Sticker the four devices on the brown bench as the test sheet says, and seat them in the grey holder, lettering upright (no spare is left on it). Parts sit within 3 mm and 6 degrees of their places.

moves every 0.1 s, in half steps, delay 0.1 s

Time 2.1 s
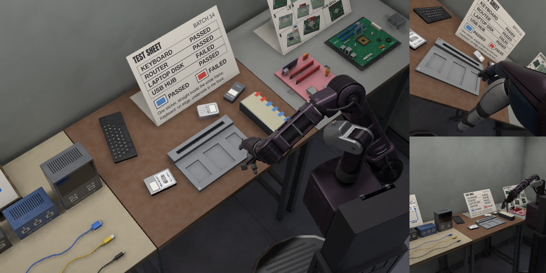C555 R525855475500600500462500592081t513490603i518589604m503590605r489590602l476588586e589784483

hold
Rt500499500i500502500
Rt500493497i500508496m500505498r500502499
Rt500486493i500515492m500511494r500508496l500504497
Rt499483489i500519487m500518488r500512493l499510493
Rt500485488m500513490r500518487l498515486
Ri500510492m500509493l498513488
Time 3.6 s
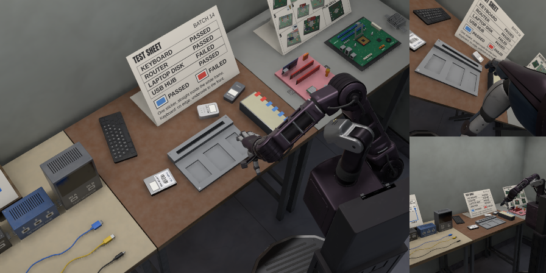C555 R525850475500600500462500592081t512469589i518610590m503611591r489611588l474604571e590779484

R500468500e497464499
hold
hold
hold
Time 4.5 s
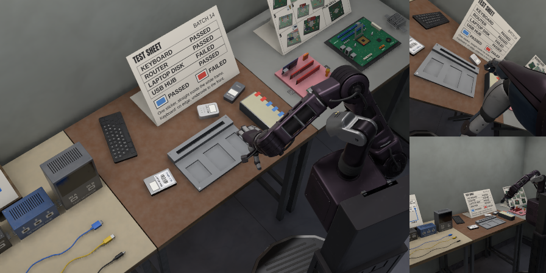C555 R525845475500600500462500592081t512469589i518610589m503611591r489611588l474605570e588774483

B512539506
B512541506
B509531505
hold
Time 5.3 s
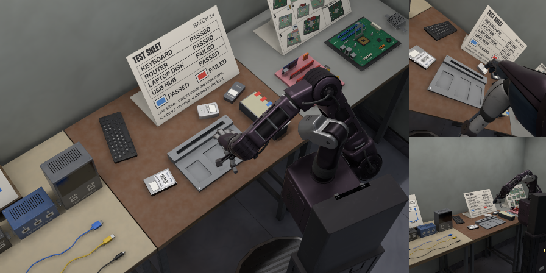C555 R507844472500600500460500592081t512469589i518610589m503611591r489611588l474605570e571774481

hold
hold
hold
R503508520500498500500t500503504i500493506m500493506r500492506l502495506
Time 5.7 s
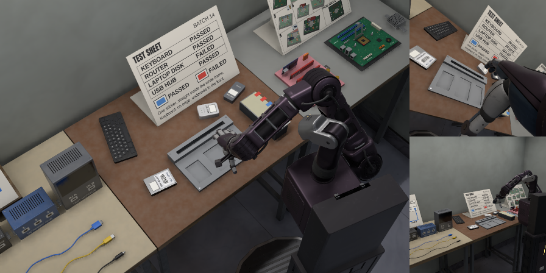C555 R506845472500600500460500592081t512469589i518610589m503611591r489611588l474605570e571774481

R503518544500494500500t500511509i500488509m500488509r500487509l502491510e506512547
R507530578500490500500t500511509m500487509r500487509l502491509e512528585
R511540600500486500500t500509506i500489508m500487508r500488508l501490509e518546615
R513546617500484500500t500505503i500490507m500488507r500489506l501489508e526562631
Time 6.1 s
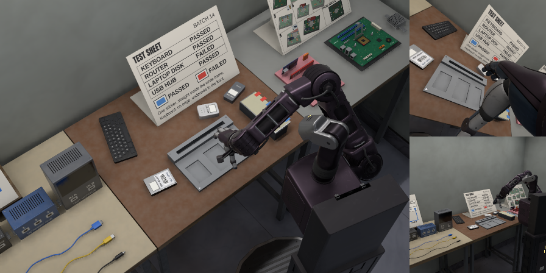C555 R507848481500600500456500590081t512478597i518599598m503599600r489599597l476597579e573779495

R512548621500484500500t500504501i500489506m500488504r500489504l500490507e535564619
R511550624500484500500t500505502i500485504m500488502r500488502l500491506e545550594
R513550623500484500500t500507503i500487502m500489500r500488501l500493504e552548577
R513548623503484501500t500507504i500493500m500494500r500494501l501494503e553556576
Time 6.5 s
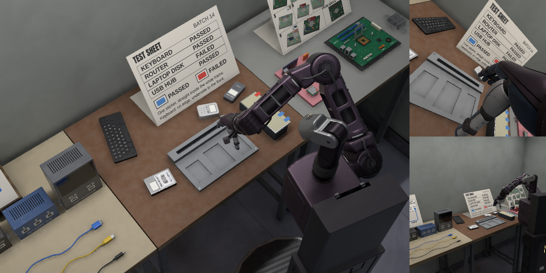C555 R510858504500600499447501585081t512484600i518584605m503584605r489585602l476585587e581789514

R514548625503484501500t500507504i500495500m500494500r500494500l501493503e555562574
R513548623501484502500t500510502i500496500m500495500r500496500l500498501e550560562
R512548621500484500500t500511501l500498501e548554551
R512548621500484500500l500499501
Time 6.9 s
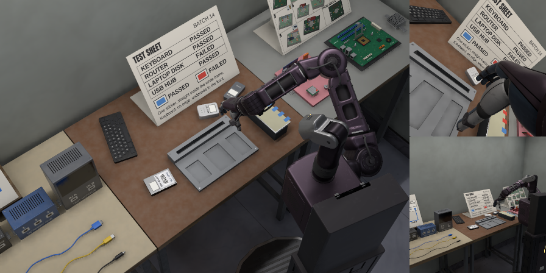C555 R513867528500600499438501578069t512494604i518576605m503577605r489577602l477579590e591801527

R511548624502482499500t500506500
R511548624503482501500i500498500m500499500
R511548624503482501500t500503500i500500501m500500501
R511548624501484502500i500501500
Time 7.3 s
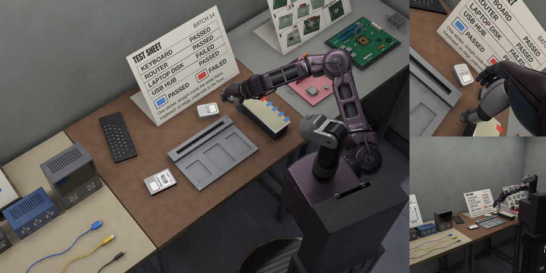C555 R515876551501600500429501570061t512502604i518575605m503575605r489576602l477578591e597812534

R510546622501484502500i500501500m500501500
R509542618501486502500
R507538608503486501500
R506530585503488501500
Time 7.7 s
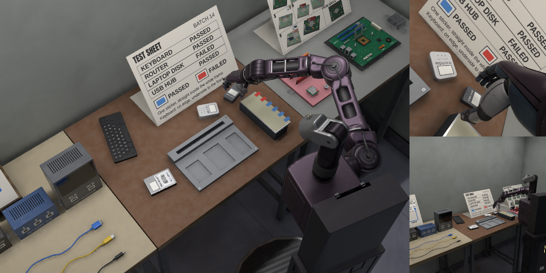C555 R518887577501600499422501562060t512503604i518576605m503576605r489576602l477578591e596826537

R502520559501492502500
R500508528501496502500
hold
R497498499
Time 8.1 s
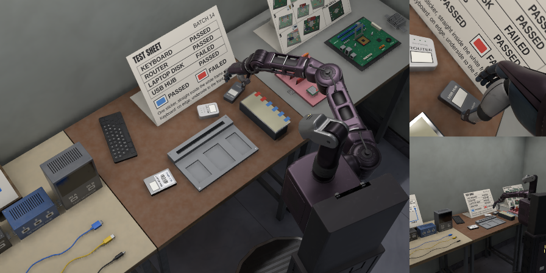C555 R519890585500600499419500559060t512503604i518576605m503576605r489576602l477578591e594833537

R497496499
hold
hold
R499516496
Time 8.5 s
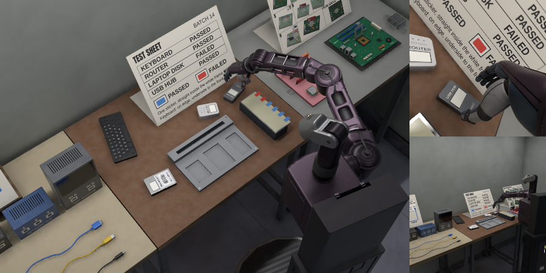C555 R519890585500600500419500559060t512503604i518576605m503576605r489576602l477578591e594833537

R497536497
R497552497
R497552497
R499546496
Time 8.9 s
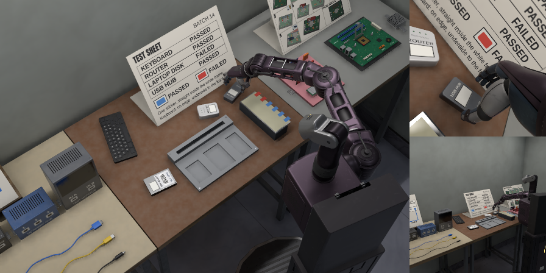C555 R519898585500600500419500559060t512503604i518576605m503576605r489576602l477578591e593837537

R499538498
R499524498
hold
hold
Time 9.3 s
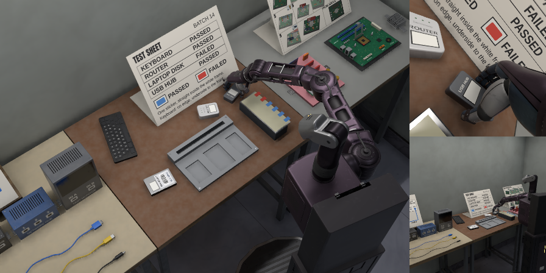C555 R518903585500600500419500559060t512503604i518576605m503576605r489576602l477578591e592841537

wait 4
R499498496
hold
hold
hold
Rt500513500i500488500m500488500r500488500l500485501
hold
Rt500513500i500489500m500488500r500488500l500487500
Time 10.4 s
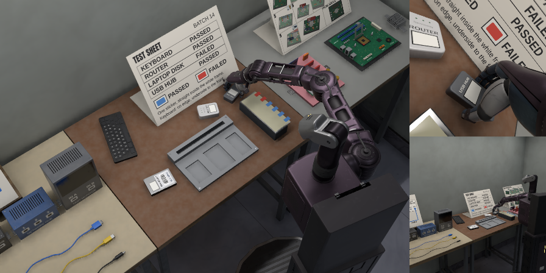C555 R518903585500600500419500559044t512511604i518567606m503568605r489568602l477566592e592840537

Rt501500500i500501500m500501500r500496500l500499500
Rt501507499i500499499m500501499r500499500
Rt501515498i500495499m500500499r500499500
Rt501518497i500492499m500496499r500497499
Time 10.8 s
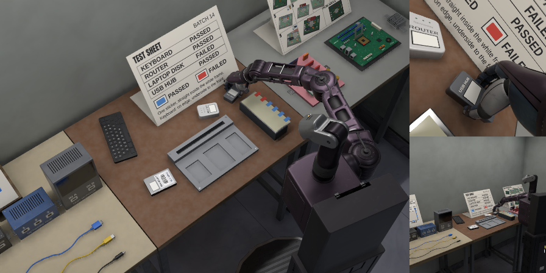C555 R518903585500600500419500559043t513512604i518567605m503568605r489566603l477565592e592840537

Ri500491499
Rt500517497i500488499m500493499l500498500
hold
hold
R501474497t500518497
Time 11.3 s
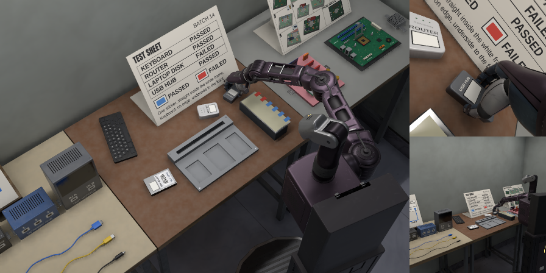C555 R518903585500600500419500559041t514513604i518566605m503566605r489566602l477563592e592840537

R506452498502502499500
R532430505502514499500
R564430511501528502500e558428507
R599438519501542502500
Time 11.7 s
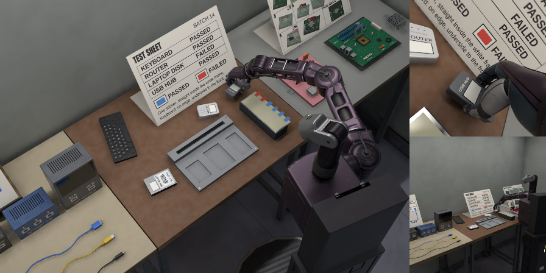C555 R524893586500600501424499565041t514513604i518566605m503566605r489566602l477563592e598832538

R619454523501550502500
R629470525501554502500
R631478527501556502500
R633484526501558502500e594492489
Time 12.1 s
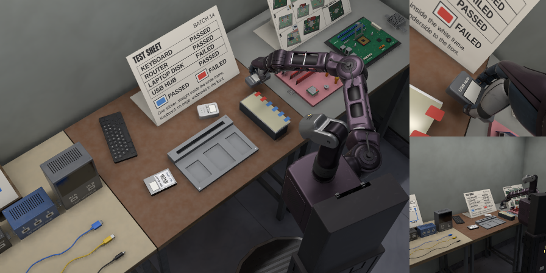C555 R550885591498600502454497589041t514513604i518566605m503566605r489566602l477563592e615821537

R630486525501558502500t499519496i500490498m501495499r501497500
R633488526501558502500
R631486527503556501500
R631488527503556501500e570514483
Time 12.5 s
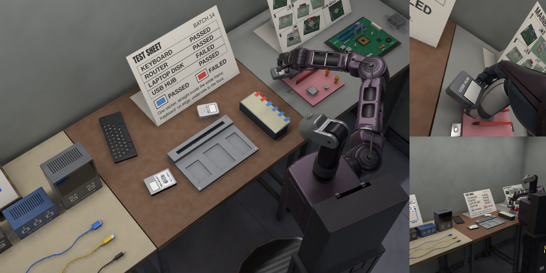C555 R572883596497600503486496599041t513513604i518566605m504566605r490566602l477563592e631821534

R631488527503556501500
R633488526501558502500
R633488526501558502500
R633488526501558502500
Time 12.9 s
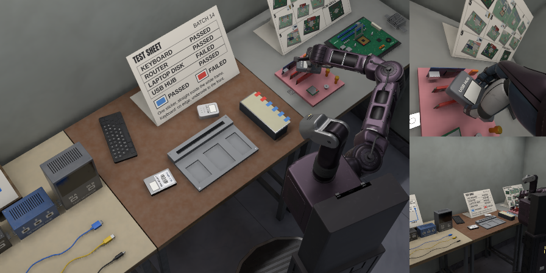C555 R597881601497600505523495597041t513513604i518566605m504566605r490566602l477563592e642824530

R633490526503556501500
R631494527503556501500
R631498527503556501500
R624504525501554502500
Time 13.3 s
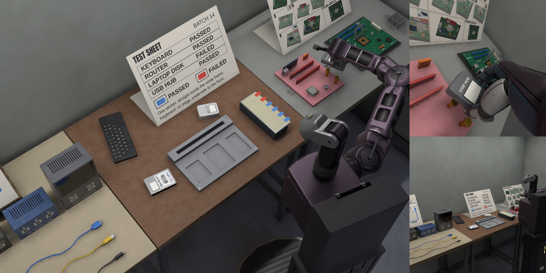C555 R622880606497600508556495582041t513513604i518566605m504566605r490566602l477563592e648826527

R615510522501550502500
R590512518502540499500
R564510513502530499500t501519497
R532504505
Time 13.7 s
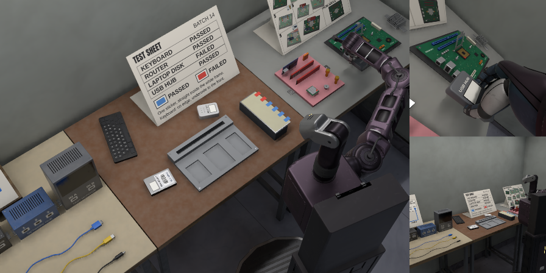C555 R642883610499600509578496563023t513525603i518559604m504563604r490564602l477563592e648828528

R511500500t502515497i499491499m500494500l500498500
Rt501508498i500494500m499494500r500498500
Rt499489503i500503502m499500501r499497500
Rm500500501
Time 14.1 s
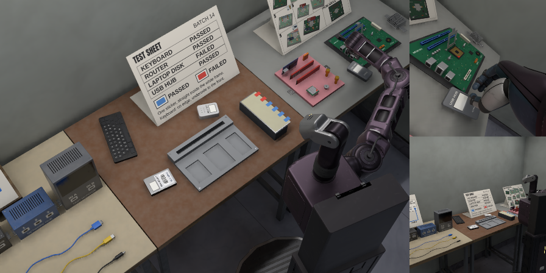C555 R643883610499600509578495562010t514533601i518554604m503558604r490562602l477561592e648829528

hold
Rt499493501i500503500m500501500r500501500l500501500
R502512495504496492500t500485500i500514500m500513500r500512500l500513500
R505534492506488483500t500483500i500517500m500515500r500516500l501514499
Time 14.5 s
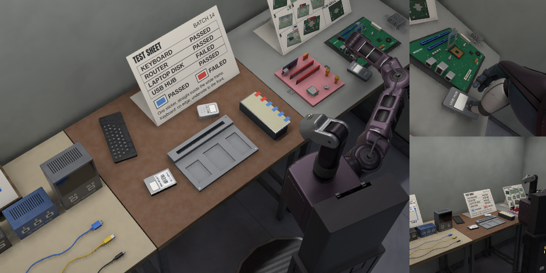C555 R643883610500600509578494563032t512517605i518562606m503562605r489563602l476565593e648829528

R509550488510484475500i500514500m500514500r500513500
R509552488509482473500l501505498
R505536490508486480500
R502518493
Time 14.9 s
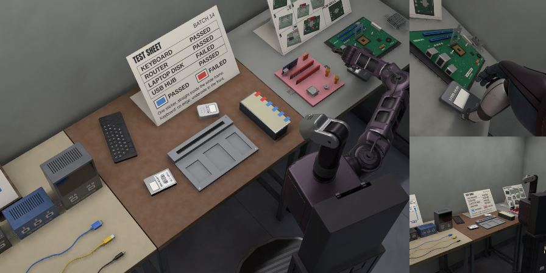C555 R645892609514598515569479570059t513504605i518575606m503575605r489575602l478574592e651832527

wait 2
Rl499503499
R500502500
R501514502
R501526504e497524503
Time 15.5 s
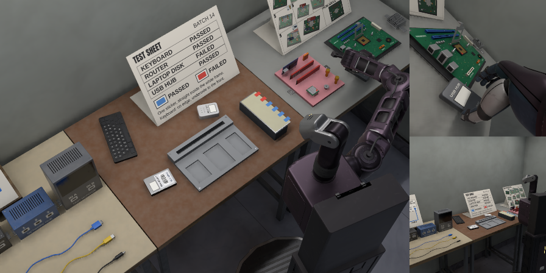C555 R645894609515598516568478570060t512503604i518575606m503576605r489575602l477575592e651833527

R503532503
R505530502
R503524501
R501518502
